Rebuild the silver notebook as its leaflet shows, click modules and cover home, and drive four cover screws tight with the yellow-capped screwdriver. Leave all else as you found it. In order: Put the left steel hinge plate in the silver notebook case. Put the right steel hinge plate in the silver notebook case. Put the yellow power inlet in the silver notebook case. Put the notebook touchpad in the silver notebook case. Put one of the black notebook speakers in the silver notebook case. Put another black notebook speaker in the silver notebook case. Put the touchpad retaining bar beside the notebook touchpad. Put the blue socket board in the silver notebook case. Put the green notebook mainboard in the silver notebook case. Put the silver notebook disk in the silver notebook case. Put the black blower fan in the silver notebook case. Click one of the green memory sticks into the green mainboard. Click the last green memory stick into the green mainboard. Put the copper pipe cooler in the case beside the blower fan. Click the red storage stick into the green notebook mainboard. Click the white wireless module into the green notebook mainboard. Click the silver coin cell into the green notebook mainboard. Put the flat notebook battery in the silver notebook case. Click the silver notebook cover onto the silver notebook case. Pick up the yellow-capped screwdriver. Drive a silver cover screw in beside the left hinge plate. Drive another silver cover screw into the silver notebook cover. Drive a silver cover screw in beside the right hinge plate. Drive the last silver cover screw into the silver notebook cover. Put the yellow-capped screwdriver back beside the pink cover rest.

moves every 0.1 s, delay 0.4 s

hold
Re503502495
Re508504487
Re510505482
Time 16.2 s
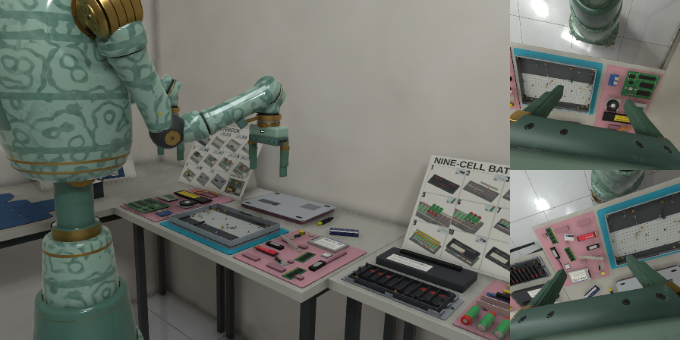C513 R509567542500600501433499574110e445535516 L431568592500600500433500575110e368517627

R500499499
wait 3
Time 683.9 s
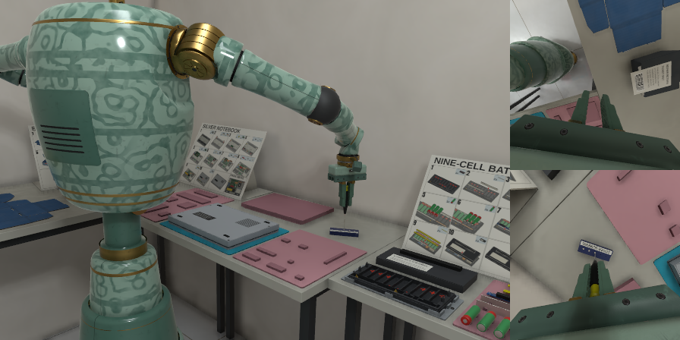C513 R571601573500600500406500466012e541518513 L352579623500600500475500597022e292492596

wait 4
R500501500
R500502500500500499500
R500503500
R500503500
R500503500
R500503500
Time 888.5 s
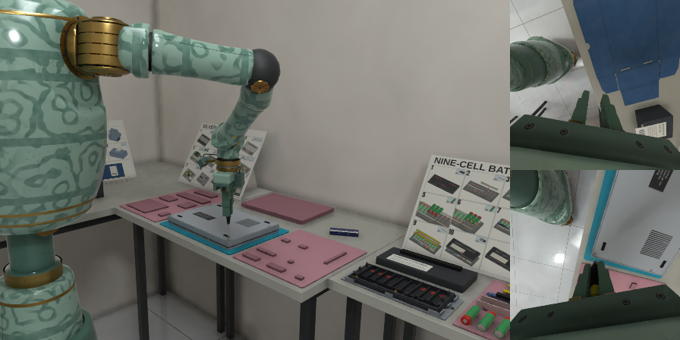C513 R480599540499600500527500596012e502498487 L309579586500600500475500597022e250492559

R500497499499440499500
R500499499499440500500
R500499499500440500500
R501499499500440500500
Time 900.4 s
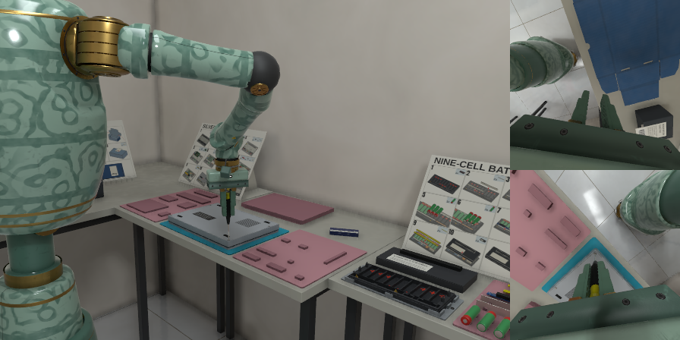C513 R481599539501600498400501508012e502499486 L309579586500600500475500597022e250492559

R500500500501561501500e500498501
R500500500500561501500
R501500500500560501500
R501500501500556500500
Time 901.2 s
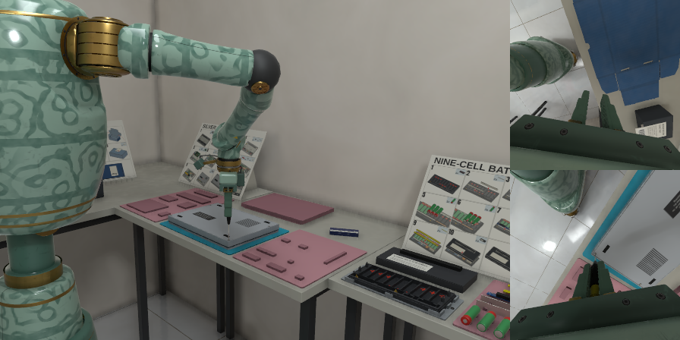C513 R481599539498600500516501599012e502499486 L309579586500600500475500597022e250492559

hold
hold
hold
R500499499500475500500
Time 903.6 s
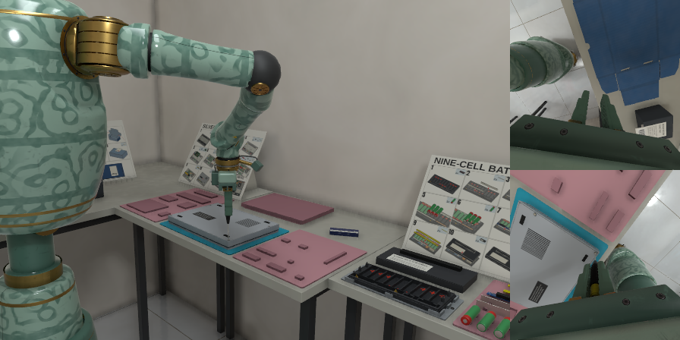C513 R481598539501600501524501403012e502499484 L309579586500600500475500597022e250492559

R499500500500444499500
R499500500500464500500
R500500499500486501500
hold
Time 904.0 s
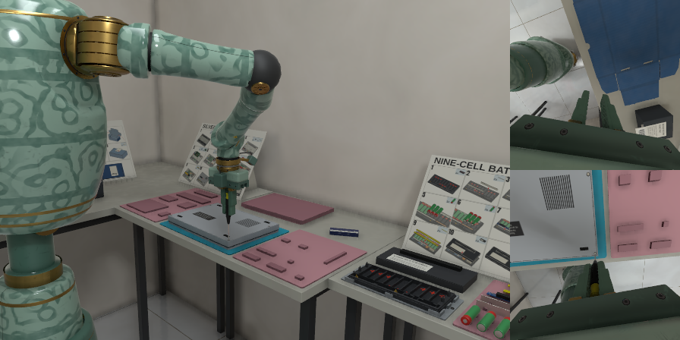C513 R481598539500600501591500458012e502499485 L309579586500600500475500597022e250492559

R500499500
hold
hold
hold
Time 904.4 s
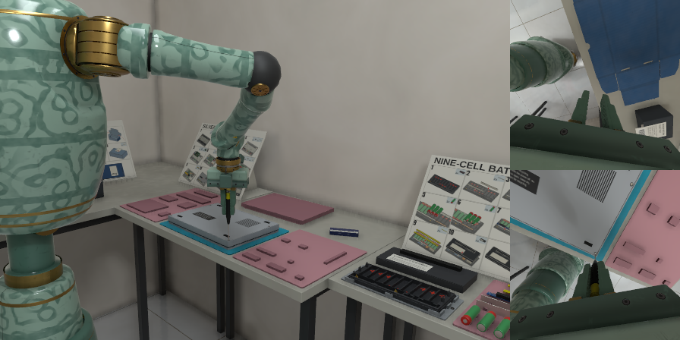C513 R481598539499600501599501489012e502499484 L310579586500600500475500597022e250492559

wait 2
R500500500500487499500
R500501500500474499500
R499501500500469500500
R499500499500476501500
R500500499500507501500e500499501
R501500499501540500500
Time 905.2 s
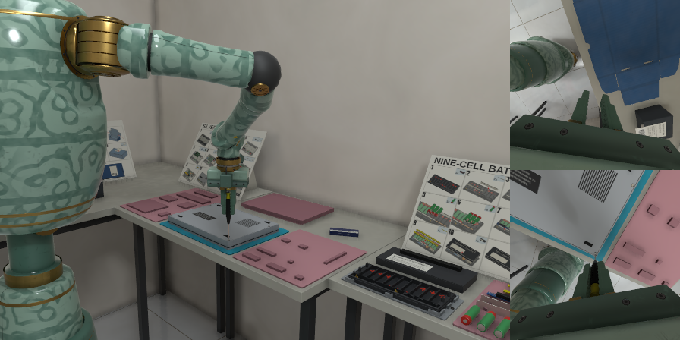C513 R481598539500600501600500501012e502499484 L309579586500600500475500597022e250492559

R502500500501557500500
R502500499500561500500e500499501
R501500499500561501500
R500500499500560500500
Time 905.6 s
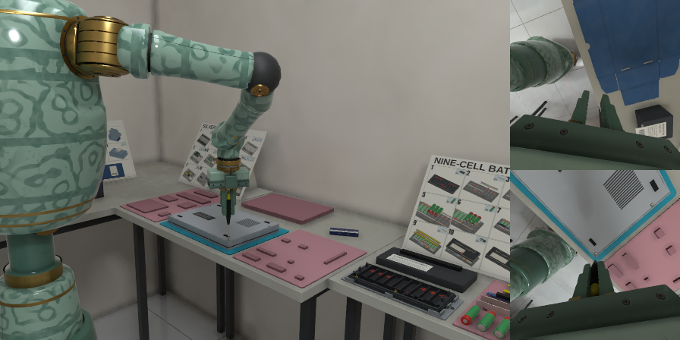C513 R481598539499600501599501510012e502499484 L309579586500600500475500597022e250492559

R500500499500561500500
R500500499500561500500e499499505
R499500499500561500500
R499500499500561500500
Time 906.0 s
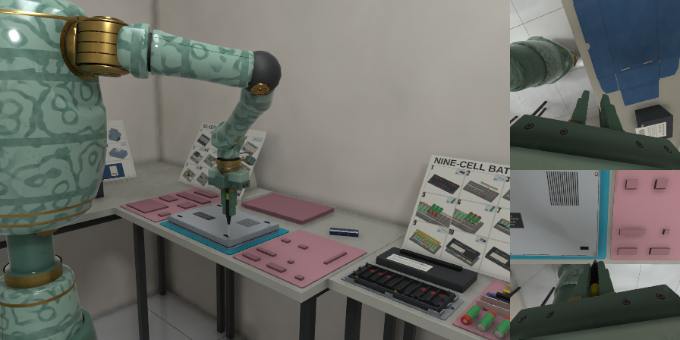C513 R481598539500600502571501430012e502499484 L309579586500600500475500597022e250492559

R499500499501561500500
R499500499501561500500e500499501
R499500499501561500500
R499500499501561501500
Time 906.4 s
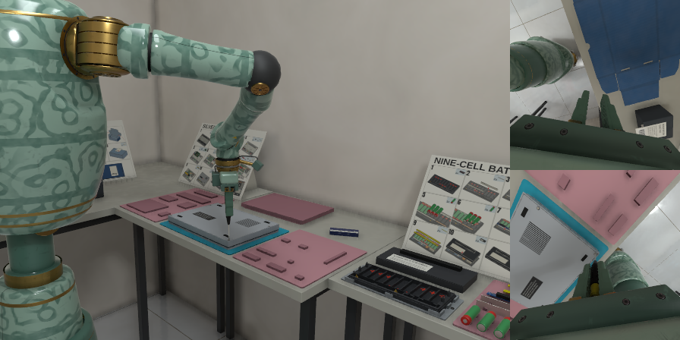C513 R481598539502600500490500400012e502499485 L309579586500600500475500597022e250492559

R499500500501561501500e500499501
R499500500501560501500
R499500500501561501500
R499500500501561501500
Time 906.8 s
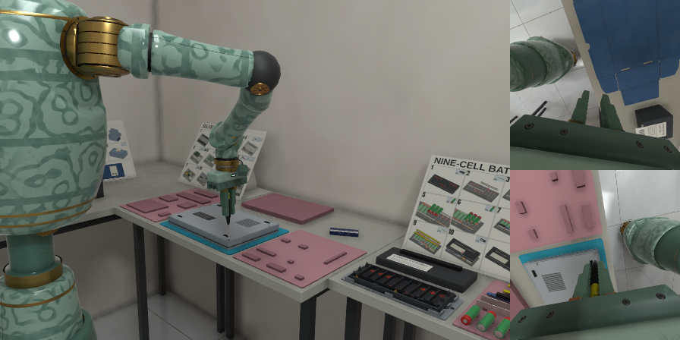C513 R481598538502600499411501455012e502499485 L309579586500600500475500597022e250492559

R500500500500560501500e500497501
R500500501500560501500
R500500501500560500500
R500500501500561500500
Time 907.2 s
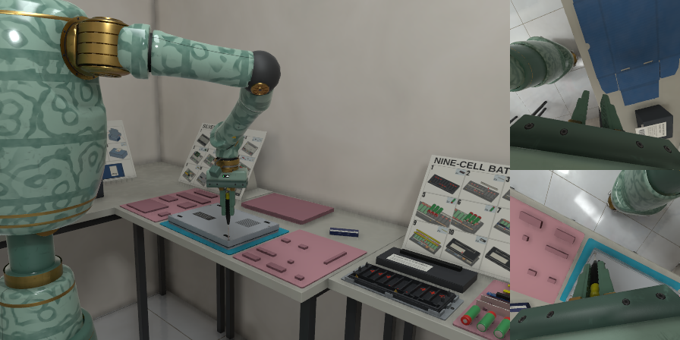C513 R480598538500600499405500531012e502499485 L309579586500600500475500597022e250492559

R500500501500561500500
R500500501500557500500e500497502
R500500500500536500500
hold
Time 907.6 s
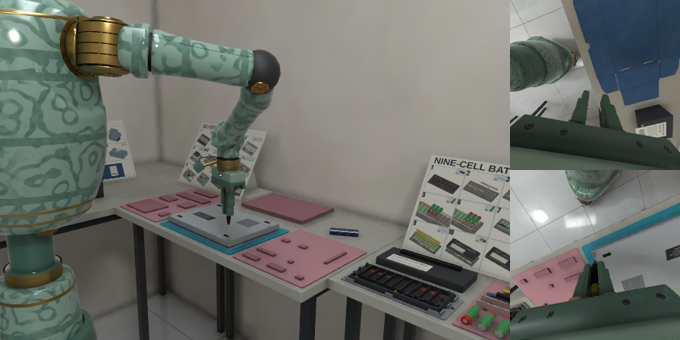C513 R480598539499600499463501593012e502499486 L309579586500600500475500597022e250492559

R500500499500502500500
hold
R500500500
hold
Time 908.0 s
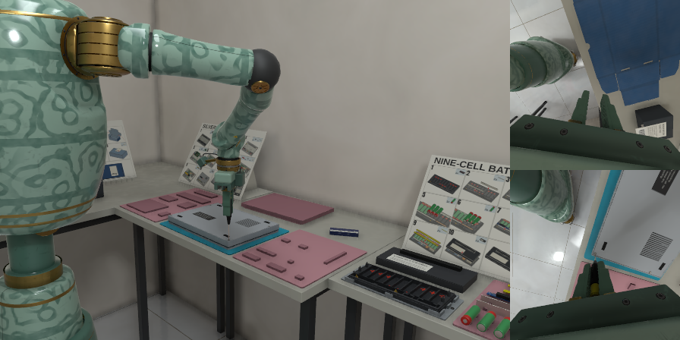C513 R480598539498600499527501596012e502498486 L309579586500600500475500597022e250492559

hold
hold
hold
R500499500500476500500
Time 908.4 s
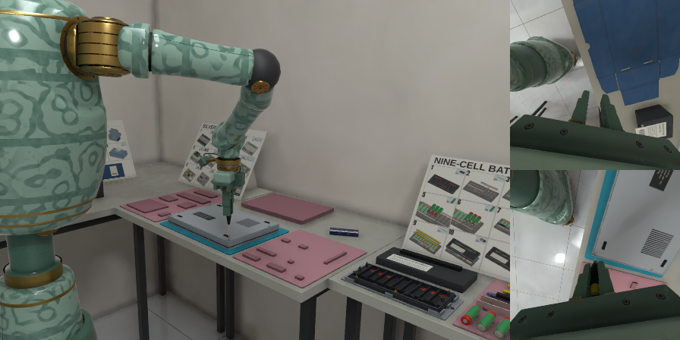C513 R480598539498600499528501596012e502498486 L309579586500600500475500597022e250492559

R499498499500451500500
R499498498500440500500
R500498498500439499500
R500498499500440499500e500498501
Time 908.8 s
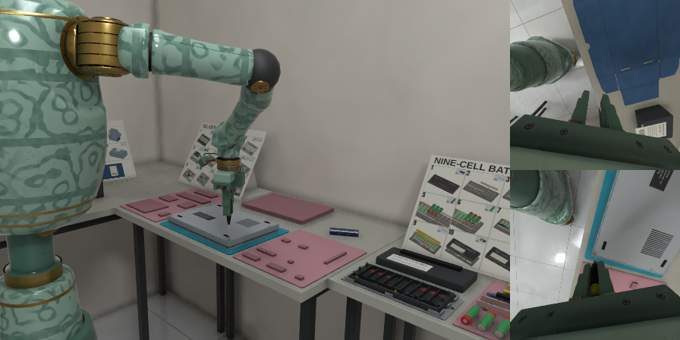C513 R480598539498600499525501597012e502498486 L309579586500600500475500597022e250492559

R501499499499440500500
R501499499499439500500
R501500499500440500500
R501500499500439500500
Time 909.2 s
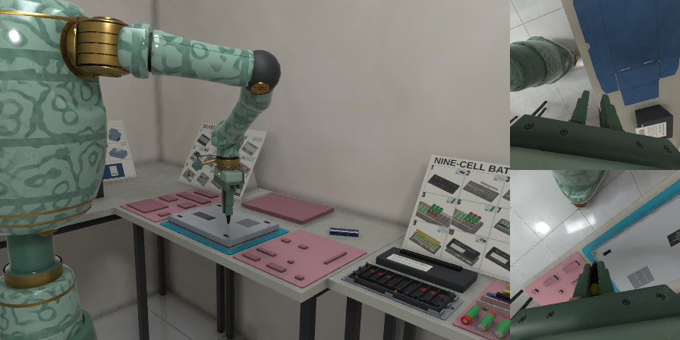C513 R480597539500600499442501582012e502498486 L309579586500600500475500597022e250492559

R501500499500439500500e500499500
R501499500500439500500
R500499501500443499500
R500500500499464499500
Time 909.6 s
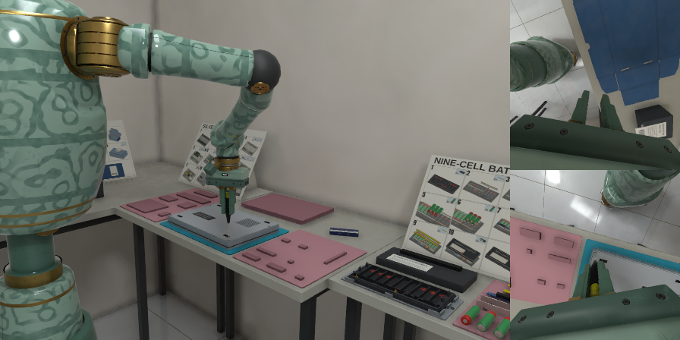C513 R481597538500600499400500507012e502499485 L309579586500600500475500597022e250492559

hold
R500499500500498500500
hold
hold
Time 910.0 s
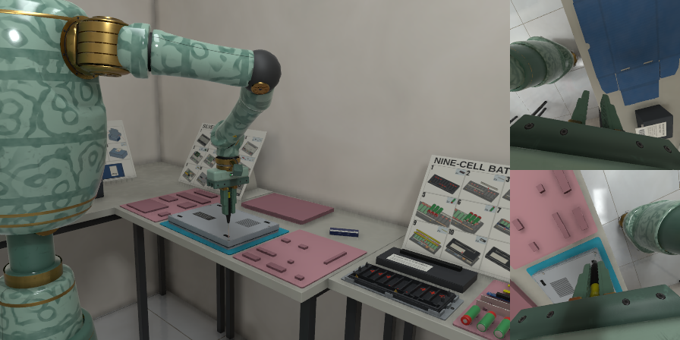C513 R481597539501600500428501431012e502499485 L309579586500600500475500597022e250492559

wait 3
R500500499
R500500499500499500500
R500500500500497500500
R500500500500478500500
R501500500500455500500
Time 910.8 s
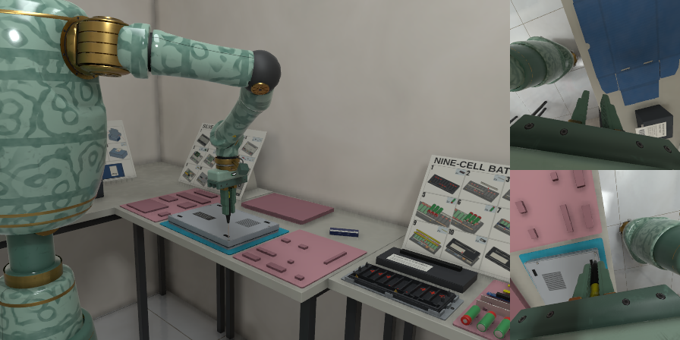C513 R481597538501600499431500428012e502499485 L309579586500600500475500597022e250492559

R501500500500442500500e500499500
R500500501499439500500
R500500501499440499500
R500500501500440499500
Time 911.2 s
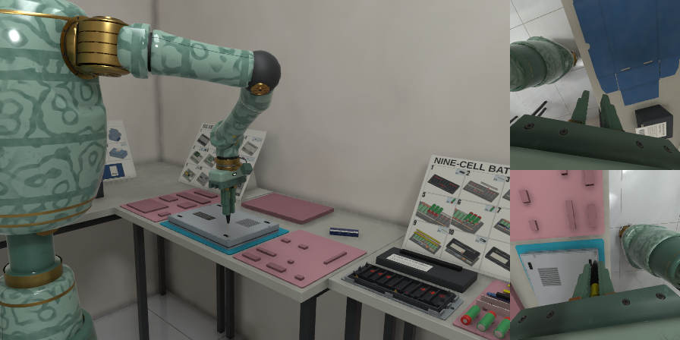C513 R481597538501600500468500405012e502499484 L309579586500600500475500597022e250492559

R500500500500439500500
R499500500500438500500e500499501
R499500500500439500500
R499500501500439500500
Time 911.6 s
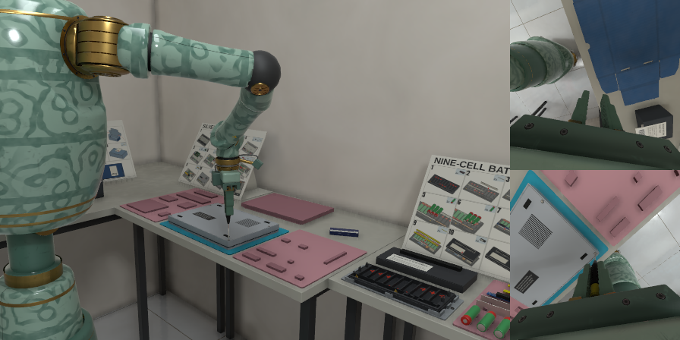C513 R481597539501600501553500415012e502499484 L309579586500600500475500597022e250492559

R499501500500439500500
R499501500500445500500
R500500500500484500500
R501500500500530501500
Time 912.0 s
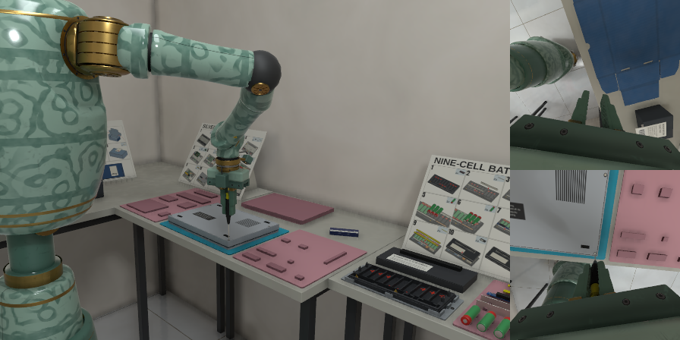C513 R481598539500600502597500478012e502499484 L309579586500600500475500597022e250492559

R501500500500555501500e500498502
R501500499500560500500
R501500499500560500500
R501500499500560500500
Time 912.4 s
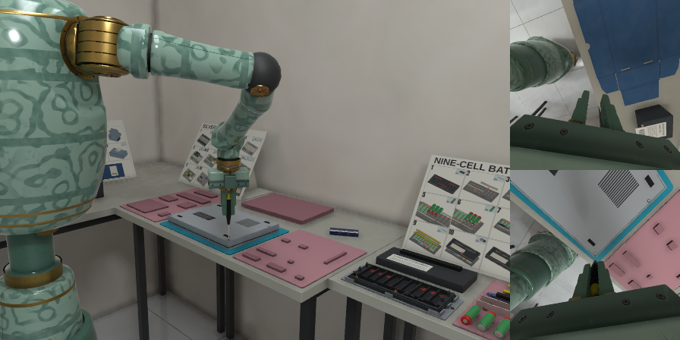C513 R481598539499600502600501501012e502500484 L309579586500600500475500597022e250492559

R500500499500561500500e499499504
R499500499500561500500
R499500499500560500500
R499500498500561500500
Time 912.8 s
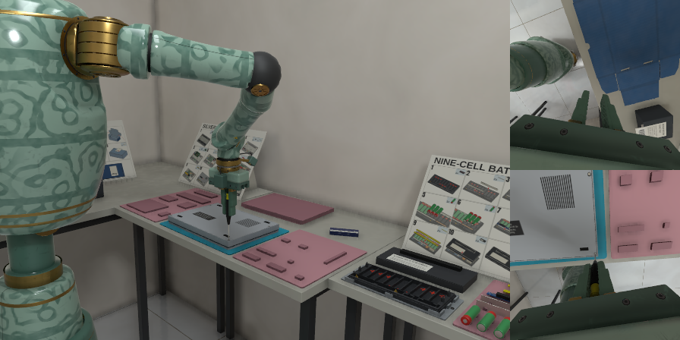C513 R481598539500600502565501424012e502500484 L309579586500600500475500597022e250492559

R499500498500561500500e500499502
R499500498501561500500
R500500499501560500500
R500500500501561501500
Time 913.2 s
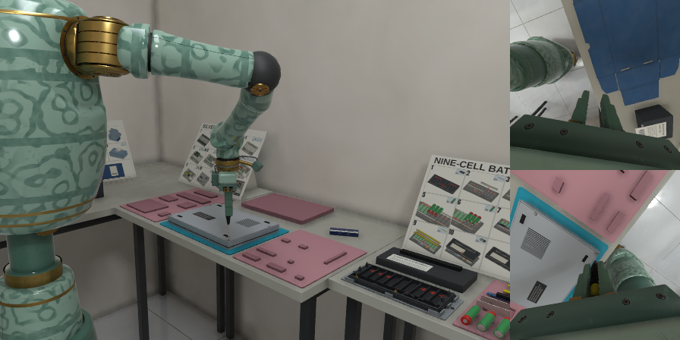C513 R481598539502600500470501404012e502499485 L309579586500600500475500597022e250492559

R500500500500561501500e499498504
R499500500500561501500
R499500500500561500500
R499500500500561500500
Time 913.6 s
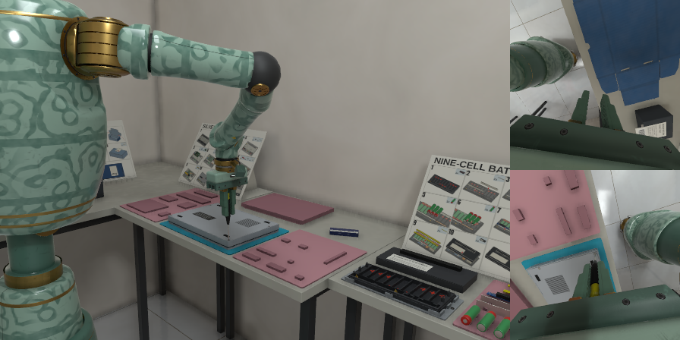C513 R481598538501600499412501453012e502500485 L309579586500600500475500597022e250492559

R499500501500560501500
R500500501500560501500e500498502
R500500501500561500500
R500500501500561499500
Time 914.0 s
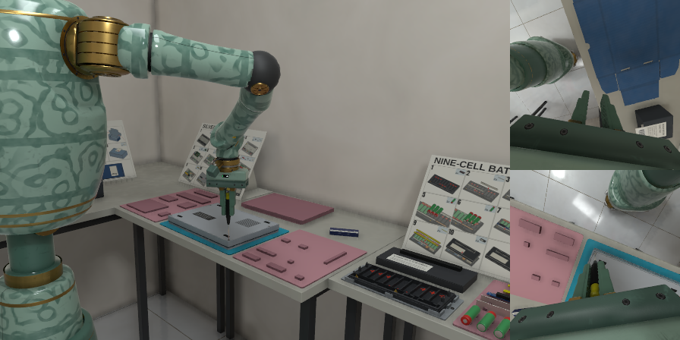C513 R480598539500600498413501548012e502499486 L309579586500600500475500597022e250492559

R500500501501561499500
R500500500501558499500
R500500500501538500500e500498501
R500500500500515500500
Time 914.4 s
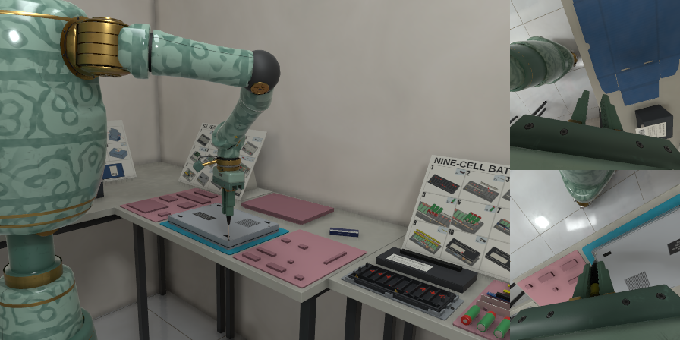C513 R480598539499600498483502598012e502499486 L309579586500600500475500597022e250492559

R500500500500503500500
hold
hold
hold
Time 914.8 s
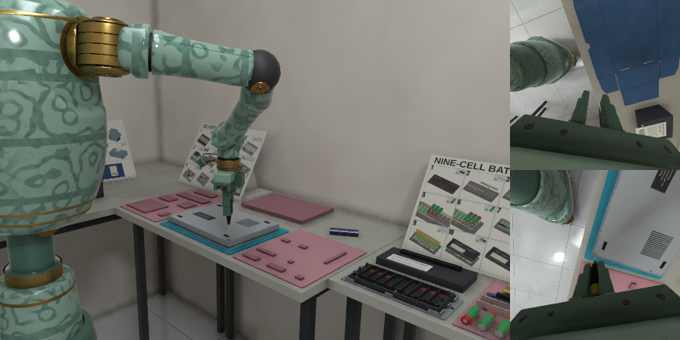C513 R480598539499600499528501596012e502498486 L309579586500600500475500597022e250492559

R500500500
R500500500500494500500
R500499499500473500500
R499498499500452500500
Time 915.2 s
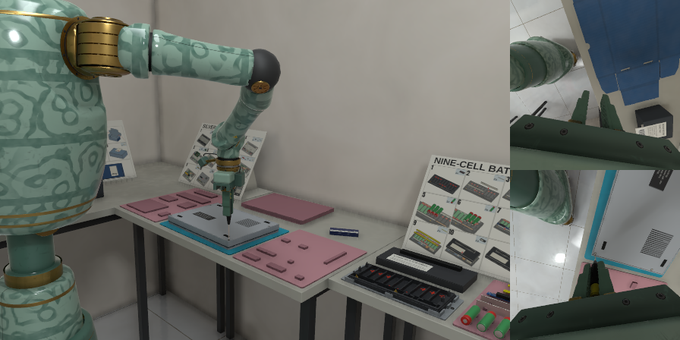C513 R480598539499600500528501596012e502498486 L309579586500600500475500597022e250492559

R500497499500441500500
R500498499500440499500
R500499499500440500500e500498501
R501499498499439500500
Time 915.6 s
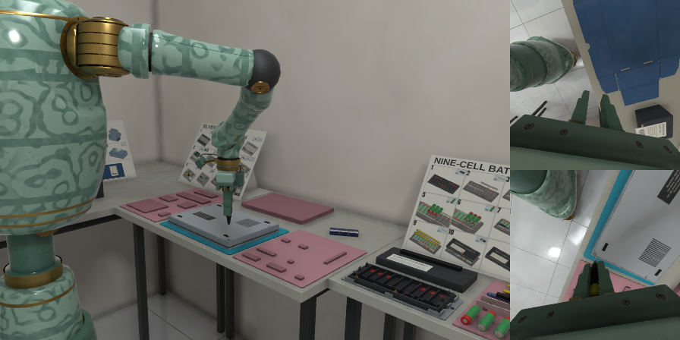C513 R480598539499600499481501598012e502498486 L310579586500600500475500597022e250492559

R501499499499440500500
R501500499500439500500
R501500499500440500500
R501499499500439499500
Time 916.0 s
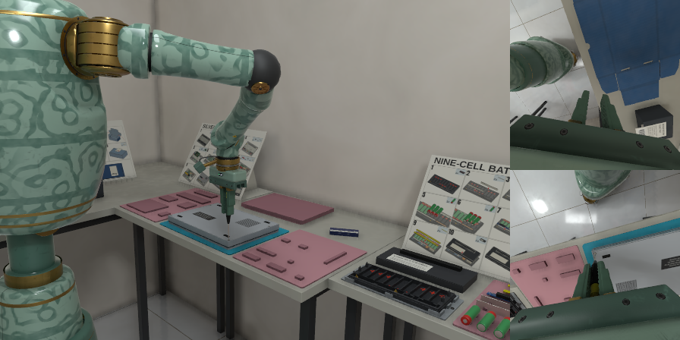C513 R481597539500600498412500547012e502498486 L309579586500600500475500597022e250492559

R501499500499439499500e500498501
R500500501499439499500
R500500501499440500500
R500500500500439500500
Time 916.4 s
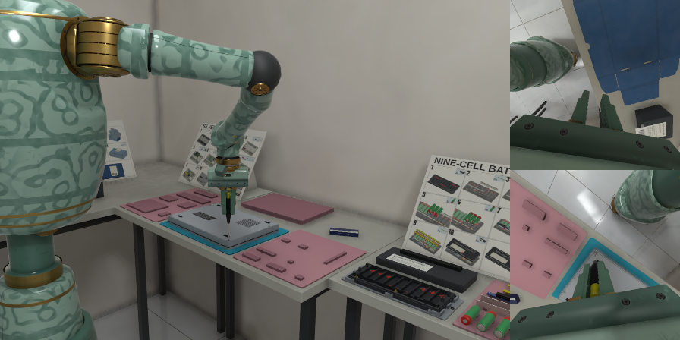C513 R481597538501600499408500461012e502499484 L310579586500600500475500597022e250492559

R501499500500439500500e501497498
R500499500500439499500
R500499501500439499500
R500500501500440500500
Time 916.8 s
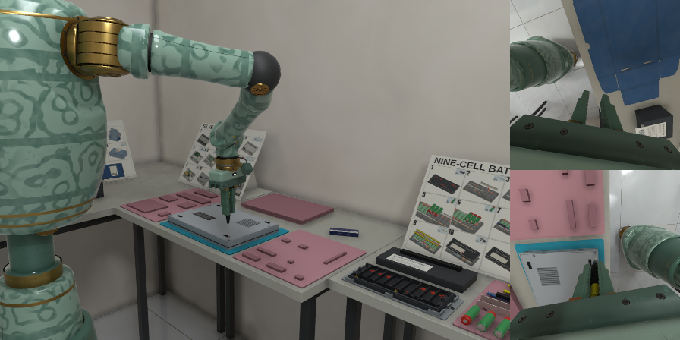C513 R481597539502600500472500404012e502499484 L310579586500600500475500597022e250492559

R500500501500440500500
R500500500500439500500
R500500500500439500500e500498500
R500500500500445500500
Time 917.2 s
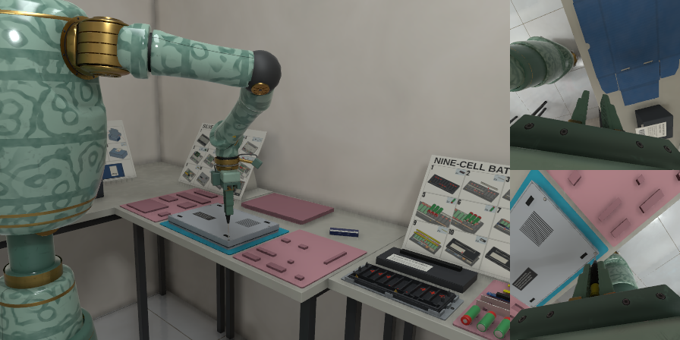C513 R481597539501600501547500412012e502499484 L309579586500600500475500597022e250492559

R499499501500466500500
hold
hold
R500499499500500500500
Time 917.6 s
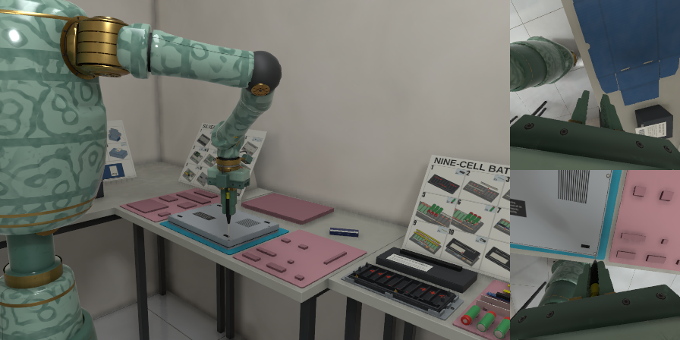C513 R481597539499600502599501485012e502499484 L309579586500600500475500597022e250492559

hold
R500500500
R500500500
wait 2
R500501500500487500500
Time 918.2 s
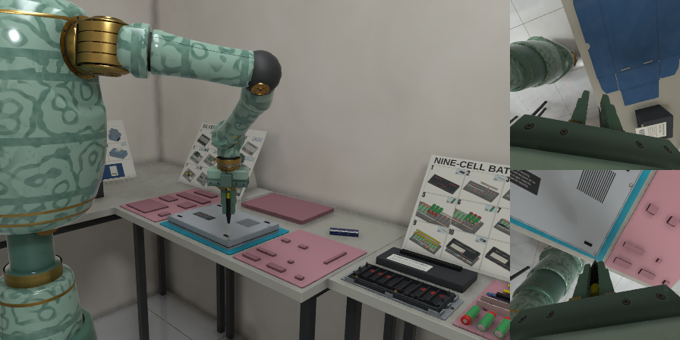C513 R481597539499600502599501489012e502499484 L309579586500600500475500597022e250492559

R500502500500475500500
R499502500499469500500
R499501501499475500500
R500500501500507500500
R501500500501541500500
R501500499501557500500e500498502
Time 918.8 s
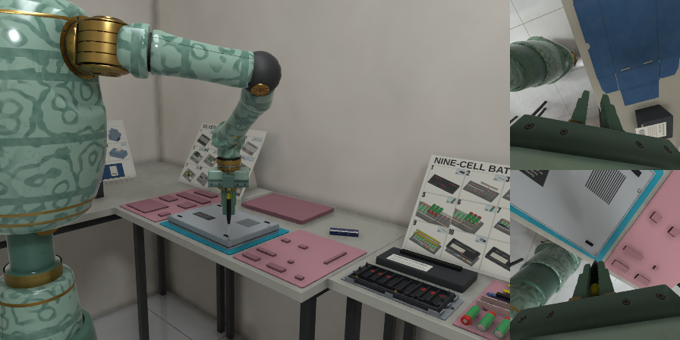C513 R481598539499600502599501512012e502500484 L309579586500600500475500597022e250492559

R501500499500560500500
R500500498500560500500
R500500498500560500500
R500500498500561500500
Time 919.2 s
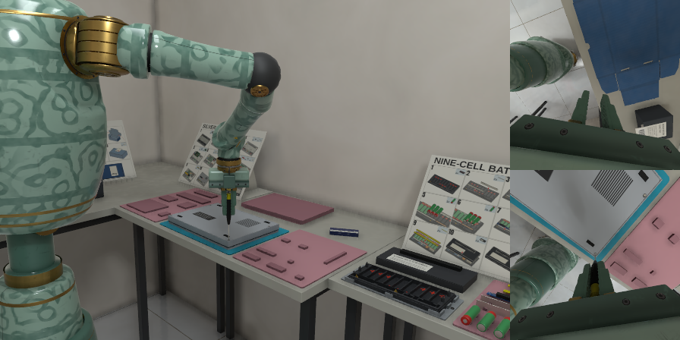C513 R481598540499600502599501488012e502499484 L309579586500600500475500597022e250492559

R500500498500562500500e500498502
R500500499500561500500
R499500499501560501500
R499500499501561501500
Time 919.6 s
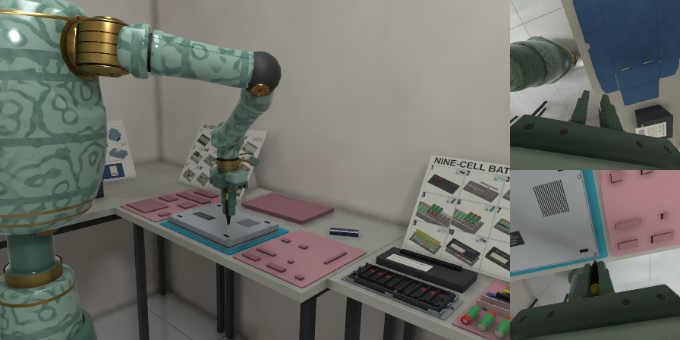C513 R481598539501600502555501416012e502500484 L309579586500600500475500597022e250492559

R499500498500561501500e500498501
R499500499500561501500
R499500500500560500500
R499500500500560500500
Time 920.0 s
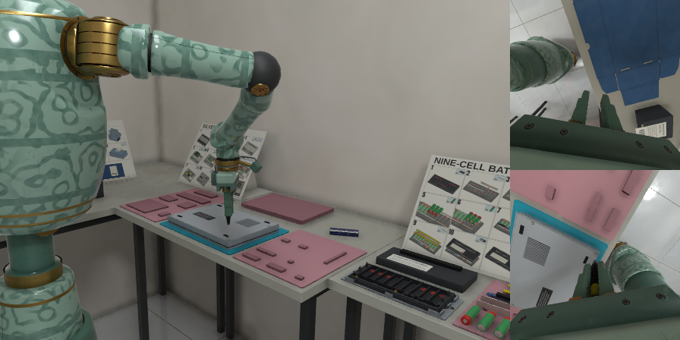C513 R481598539502600501458501409012e502500484 L309579586500600500475500597022e250492559

R499500500500561501500e499499504
R500500500500561501500
R500500501500561500500
R499500501500561499500
